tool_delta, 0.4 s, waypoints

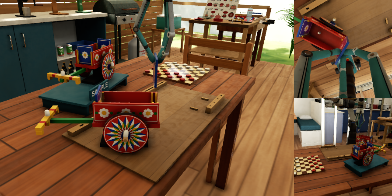R 32 160 612, -1 100 1, 100 1 1, 1, tips 0 -11 199, 5 2 199, -3 2 200. Base. Camera 410, 1 41 91, 100 -2 0

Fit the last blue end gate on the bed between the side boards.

R478498521500499500514t500515495i481489490m522487489 B500500500
